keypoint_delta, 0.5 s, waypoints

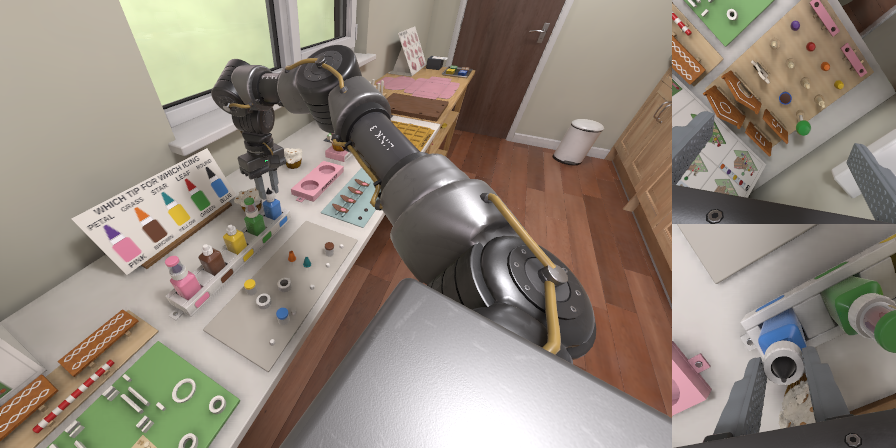R -187 445 634, 0 100 0, -69 0 -73, 31. L -490 221 -111, 0 100 -1, 15 -1 -99, 110. Base. Camera 554, 0 67 75, 100 0 0

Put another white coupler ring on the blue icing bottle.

R500500500509500471491500525 L500500500499500500500501500 B500500500
